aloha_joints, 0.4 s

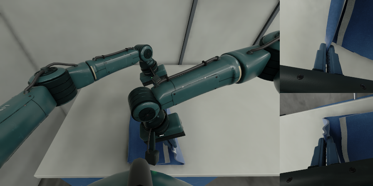R joints 100 15 -107 121 98 -99 104, 296 -102 950, 0 -46 -89, -1 89 -46, 4. L joints 82 2 -83 55 96 -71 49, 556 -101 951, 1 -44 -90, 2 90 -44, 4. Torso joints 399. Base. Head 0 42. Camera 113 0 1333, 74 0 -67, 0 -100 0
[1.439, 0.027, -1.448, 0.961, 1.672, -1.231, 0.862, 0.04, 1.750, 0.260, -1.859, 2.118, 1.719, -1.734, 1.815, 0.04, 0.399, 0.000, 0.000, 0.000, 0.000, 0.731]

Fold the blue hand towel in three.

[1.349, 0.195, -1.401, 1.107, 1.704, -1.147, 0.785, 0.00, 1.746, 0.024, -1.938, 1.931, 1.782, -1.738, 1.839, 0.00, 0.399, 0.000, 0.000, 0.000, 0.000, 0.729]
